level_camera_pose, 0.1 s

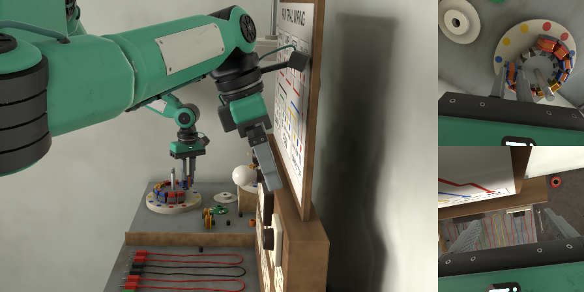R 79 244 681, 35 94 0, -1 0 -100, 110. L -100 566 1488, 0 100 0, -87 0 -49, 17. Base. Camera 653, 0 30 96, 100 -1 0
R520561420535594500499500400110 L475642622500600500413500451017 B500500500

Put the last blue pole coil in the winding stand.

L475642622501600500413500451007
